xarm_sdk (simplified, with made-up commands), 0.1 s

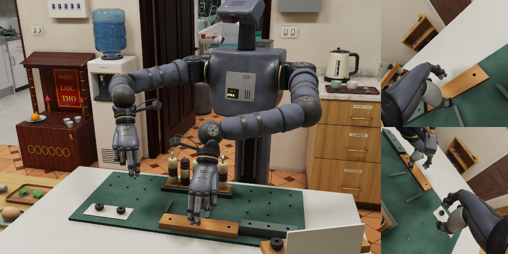R 667 -156 132, 0 0 -100, 82 57 0, 42, tips 15 18 125, 24 75 125, 7 75 126, -10 40 66, -22 39 60. L 708 76 61, -1 0 -100, -98 -20 0, 60, tips 15 -9 124, 24 -84 125, 6 -85 126, -10 -40 66, -21 -39 59. Base. Camera 1493 432 630, -85 -40 -35, -43 90 -2
right.set_servo_cartesian([666.7, -155.7, 132.0, 180.0, 0.1, 125.0])
right.set_gripper_position(371)
right.move_thumb(15.1, 18.3, 124.6)
right.move_index(23.7, 75.0, 125.0)
right.move_middle(6.7, 75.3, 125.6)
right.move_ring(-10.1, 40.5, 66.0)
right.move_little(-21.6, 39.5, 59.5)
left.set_servo_cartesian([707.6, 76.5, 61.2, 179.7, 0.3, -78.7])
left.set_gripper_position(535)
left.move_thumb(14.8, -8.9, 124.4)
left.move_index(23.6, -84.0, 125.4)
left.move_middle(6.3, -84.8, 125.8)
left.move_ring(-9.7, -39.9, 65.8)
left.move_little(-21.0, -38.9, 59.4)
base.move(0.0, 0.0, 0.0)

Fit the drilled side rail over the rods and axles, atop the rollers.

right.set_servo_cartesian([666.6, -155.6, 132.2, 179.9, 0.2, 125.0])
right.set_gripper_position(373)
right.move_thumb(15.2, 18.7, 124.6)
right.move_index(23.6, 75.0, 124.9)
right.move_middle(6.7, 74.5, 125.6)
right.move_ring(-10.2, 40.4, 65.7)
right.move_little(-21.0, 39.6, 58.9)
left.set_servo_cartesian([707.4, 77.0, 57.8, 179.8, 0.3, -78.6])
left.set_gripper_position(537)
left.move_thumb(14.8, -8.5, 124.3)
left.move_index(23.6, -84.2, 125.4)
left.move_middle(6.2, -85.0, 125.8)
left.move_ring(-9.8, -40.1, 65.4)
left.move_little(-21.2, -39.0, 59.2)
base.move(0.1, 0.0, 0.0)
